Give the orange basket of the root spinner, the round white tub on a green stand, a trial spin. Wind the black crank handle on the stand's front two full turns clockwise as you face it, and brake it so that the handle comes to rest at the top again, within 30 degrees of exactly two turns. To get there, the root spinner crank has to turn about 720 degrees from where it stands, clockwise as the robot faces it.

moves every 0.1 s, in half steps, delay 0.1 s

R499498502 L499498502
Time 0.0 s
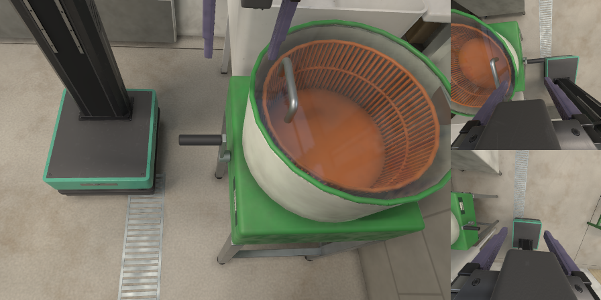C565 R411570283500600500400500496080e348521322 L509576324500600500400500496080e500529397

hold
L498502499499500498500
L499508490501502496500
L500516484502504493500
L499522475504504491500e516522469
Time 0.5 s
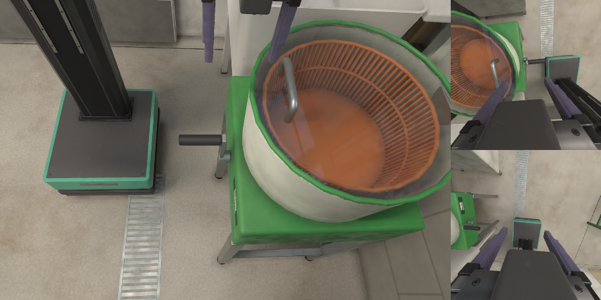C565 R411570283500600500400500496080e348521322 L509577323501600500400501496080e500529396

L500528469503506489500e521532461
L500536463503506489500e520536457
L497542457501506487500e518542452
L493550452498504486500
L489556451496502486500
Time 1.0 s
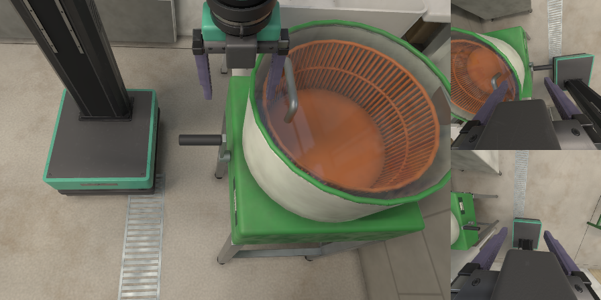C565 R411570283500600500400500496080e348521322 L509588312512599503401512502080e505537385

L487562452493500489500
L483568451491498490500
L481572453487492491500e496598462
L480572458483486492500e487604475
L482570463479480491500e477606483
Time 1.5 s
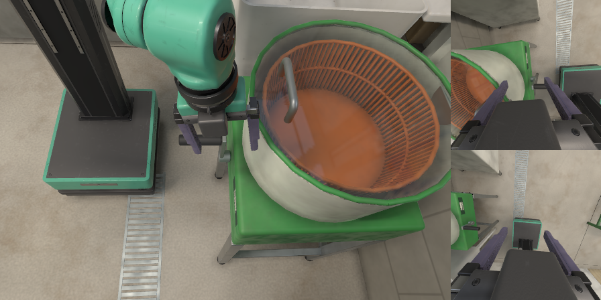C565 R411570283500600500400500496080e348521322 L506606299521598497402521497080e507558373

L480566466475474490500e466610489
L480558470471468491500e457608493
L477550475469462494500e446604498
L476542482469458494500e434598501
L477536492469456494500e424592504
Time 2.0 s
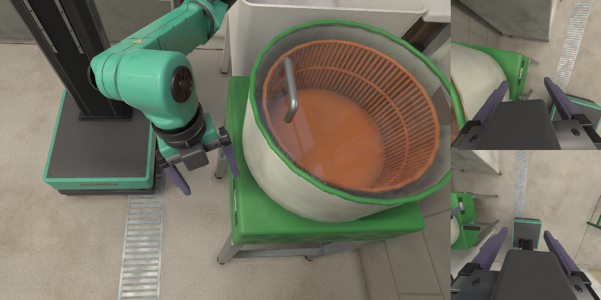C565 R411570283500600500400500496080e348521322 L500622290530593481409522464080e497587371

L478530502469454494500e418584510
L478524516471450493500e412574513
L479520529476448494500e409562514
L479516537479448493500e407550517
L481512545481450493500e407540517
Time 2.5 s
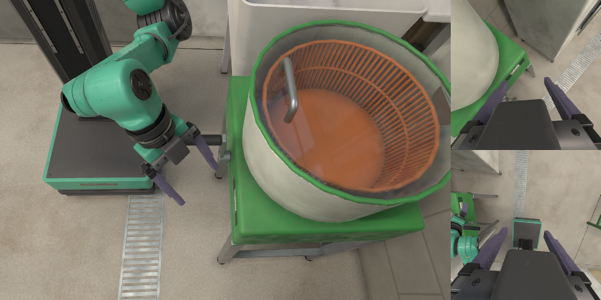C565 R411570283500600500400500496080e348521322 L495630293545586475436511424080e474608374

L481508551484452494500e410530518
L482504557488452493500e414522517
L483500559490454492500e419514514
L482498557494460491500e426508512
L484496554496464493500e434502510
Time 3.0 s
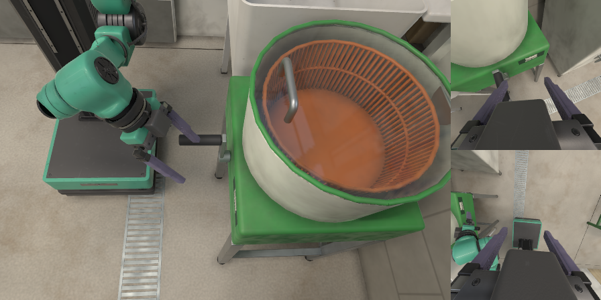C565 R411570283500600500400500496080e348521322 L490632307558581487475502403080e450615379

L486494549496468493500e444498507
L487494543498472494500e454496506
L489492534498478494500e464496504
L491494527501484496500e471496502
L495496518501490498500e482498501
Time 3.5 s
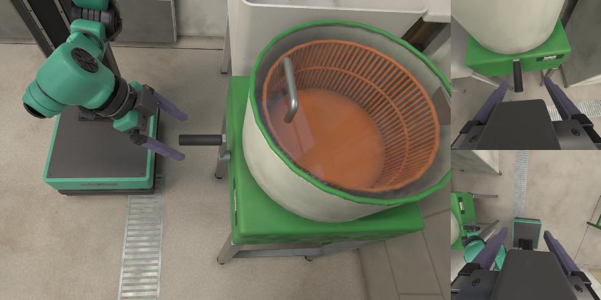C565 R411570283500600500400500496080e348521322 L486630318564577500501500400080e436615382

L497498511e492498500
L497498505499498498500
hold
L500498500500500500500
hold
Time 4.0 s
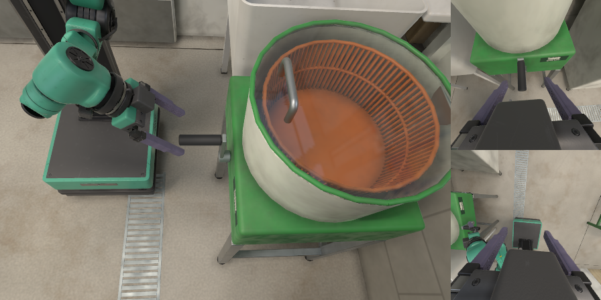C565 R411570283500600500400500496080e348521321 L486630320564576503504500400080e433615383

R499502502 L501502502
R499514502e500518500 L499514502e499516498
R499530502e500534500 L499530502e499534498
R498536501e500540500 L498536501e501540496
R498528501e500532500 L500528500e501532498
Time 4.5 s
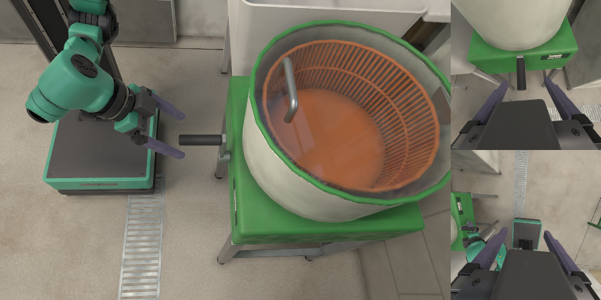C565 R411573283500600500400500496080e348525321 L486634320564577503504500400080e433618382

R499512502e500516500 Le501516498
hold
L499498502
R499500502
hold
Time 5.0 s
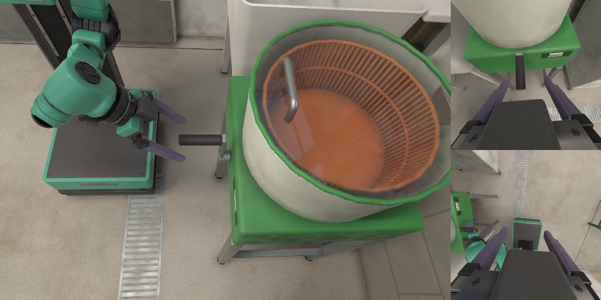C565 R411577283500600500400500496080e348528321 L486637320564577503504500400080e434622382

L501502504500500500487
L514518513
L531538523500500500473
L542550524
L545552519500500500492
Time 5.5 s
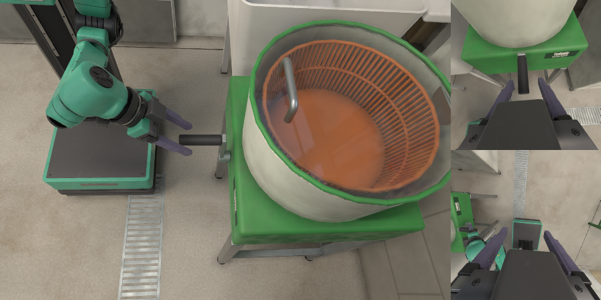C565 R411577283500600500400500496080e348529321 L490643323564577503504501400053e434622386

L536542511
L524530506498500501487
L513516503
L504506501
L501500502
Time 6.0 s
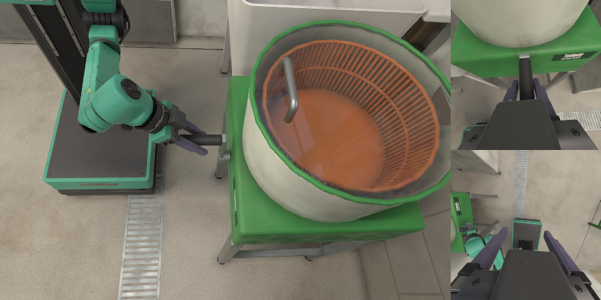C565 R411577283500600500400500496080e348529321 L498652325564577503505500400032e437622390

hold
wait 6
L499498502499500498495
hold
L498498501500500500495
L498498501
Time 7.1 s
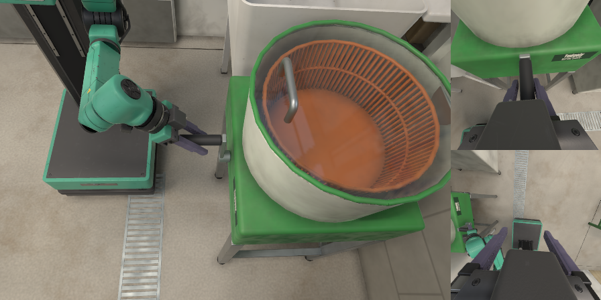C565 R411577283500600500400500496080e348529321 L498652325564576503504500400031e437622391

L499498502500500500495
hold
hold
hold
hold
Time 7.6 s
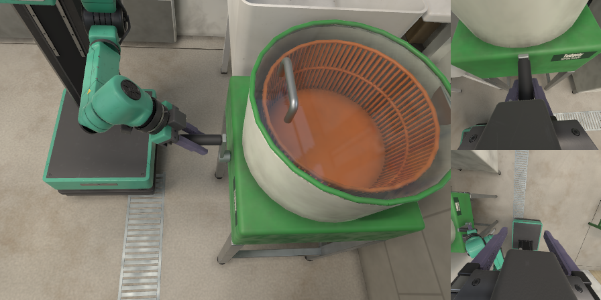C565 R411577283500600500400500496080e348529321 L498652324564577503504500400026e437622390

L497498505500500500495
L499498502
L499496496
L499496490
L499494482
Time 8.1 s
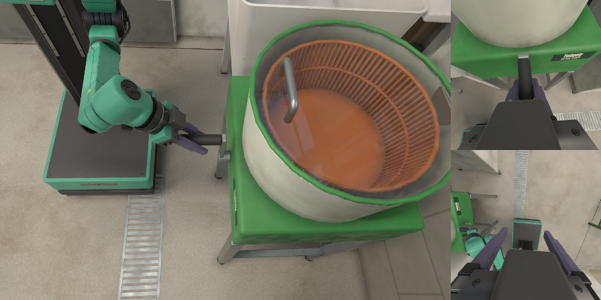C565 R411577284500600500400500496080e348529321 L498652324564577503504500400026e437622390

L500494471
L500494461
L500496452
R499502498 L500500446498500501504
L499508444
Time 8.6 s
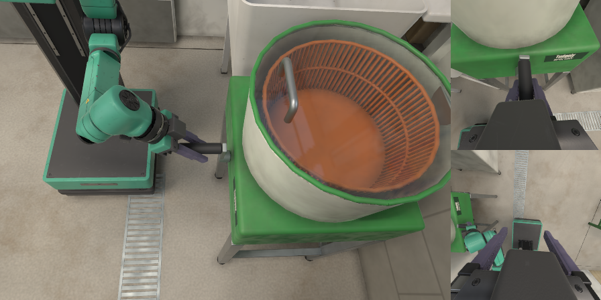C565 R411577284500600500400500496080e348529321 L498652318564577503504500400025e438623384

L500516446500500500504e515502457
L500526452
L499534459496500499504
R499498502 L499544467
L499556475
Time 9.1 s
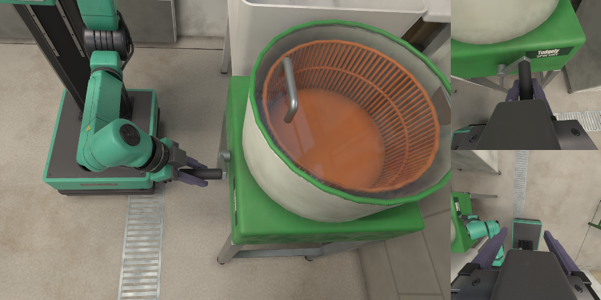C565 R411577283500600500400500496080e348529321 L498658307564577504504501400026e441623374

L498566484
L498574494500500500504
L497580505500500500504
L496586518498500501504
R501498502 L496588532499500502500
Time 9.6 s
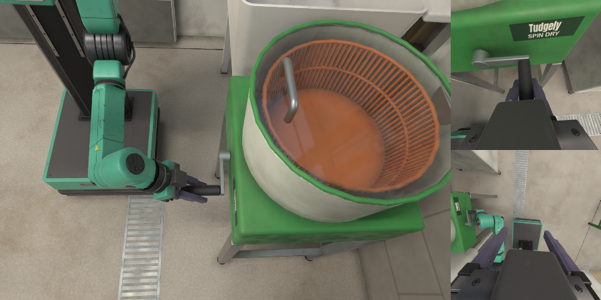C565 R411577283500600500400500496080e348529321 L499677302565576502504500400026e443622370

L495586549
L495580566502500501504
L493568581500500500504
L493550595
L493524605
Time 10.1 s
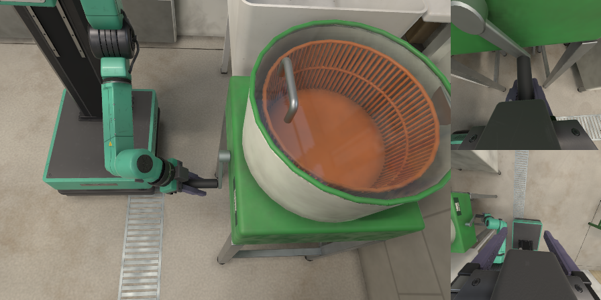C565 R411578283500600500400500496080e348529321 L498698314564577503504500400025e443623376

L494498607e495490595
L494472601e493482597
L495452588e487476590
L495438572498498499504e482472579
L498428552499498498504
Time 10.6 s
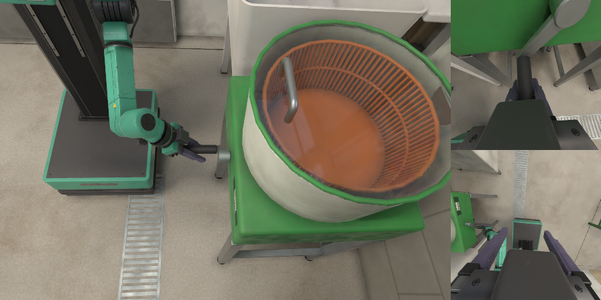C565 R411577284500600500400500496080e348529322 L497694340564577503504501400026e441620400

L499420535
R498500501 L499412521
L500410508
L501410496e496494509
L502412483
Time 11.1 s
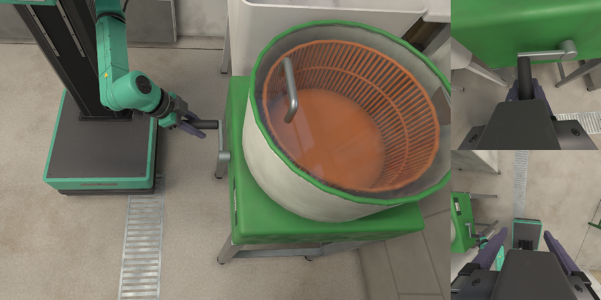C565 R411578283500600500400500496080e348529321 L496672346564577503504501400026e436614412

L501418473
L503428464498500499504
R495496504 L502440460498498499504
L501456458
L502468460
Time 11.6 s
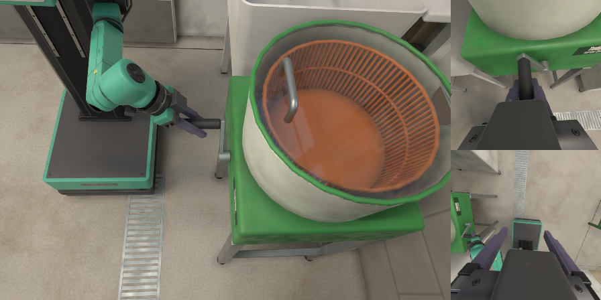C565 R411577283500600500400500496080e348529321 L497655336563577503504501400025e437617405

L501480465
L502490468499498498504e515512463
L501494473498500499504e513510472
L501496475e508508477
R501500502 L501498479498500499504
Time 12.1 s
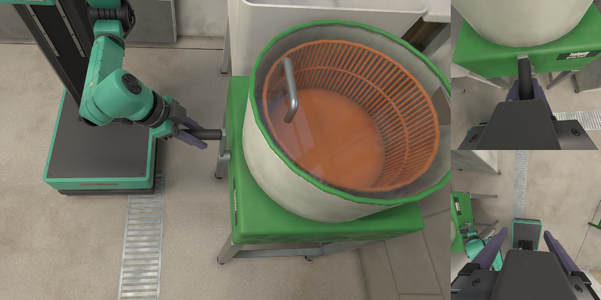C565 R411577283500600500400500496080e348529321 L497652327564577503504501400026e440621394

L500500485
hold
hold
hold
L499500504
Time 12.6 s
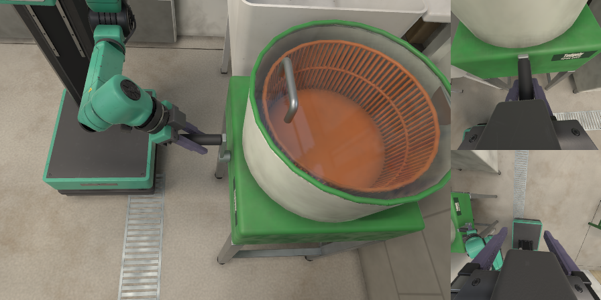C565 R411577283500600500400500496080e348529321 L498652324564577503504501400026e441622391

hold
L499500502
hold
hold
L499500498
L500498492
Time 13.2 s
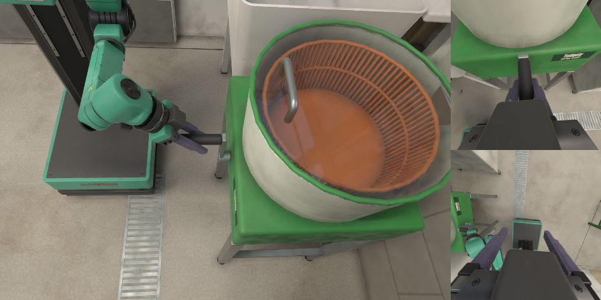C565 R411577283500600500400500496080e348529321 L498652325564577502504500400026e440622392

L500498484
L501496473
L500496463
L502498454
L502502448
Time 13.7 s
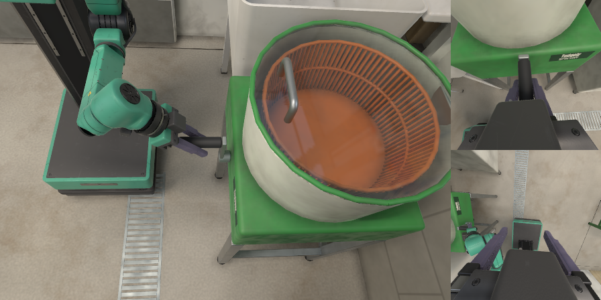C565 R411577284500600500400500496080e348529321 L498652322564577504504501400026e441623387

L502506446
L502516446
L501524450498498499504
L501534456496500499504
R499498502 L500542463496500499504
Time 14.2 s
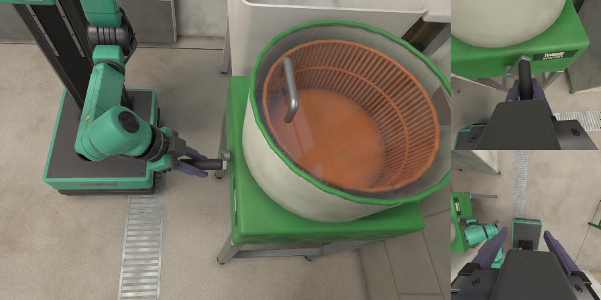C565 R411577283500600500400500496080e348529321 L498656310564577504504502400026e443623376

L500550471
L499558480
L499568490500500500504
L498576501
L497582513498500501504
